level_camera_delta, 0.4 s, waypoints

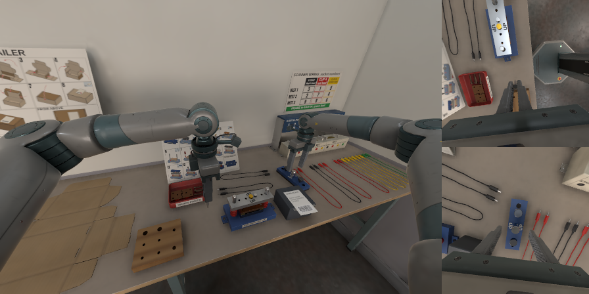R 395 487 626, 0 100 0, 91 0 40, 76. L -43 379 335, 0 100 -1, 29 -1 -96, 11. Base. Camera 1378, 0 50 86, 100 0 0

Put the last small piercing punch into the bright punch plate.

R500500500 L635505567501500500489 B500500500
